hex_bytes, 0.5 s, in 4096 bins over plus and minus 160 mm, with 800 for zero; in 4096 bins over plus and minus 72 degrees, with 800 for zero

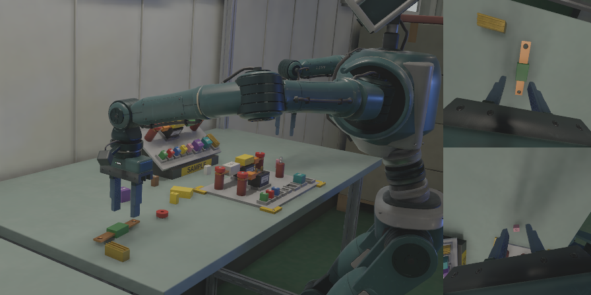R 234 364 1763, 1 100 0, 100 -1 -7, 36. L -182 420 1107, 0 100 0, -83 0 55, 46. Base. Camera 480, 2 24 97, 100 -7 0

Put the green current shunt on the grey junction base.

800800800800800800ACA8918648F78077FE75F956800800800
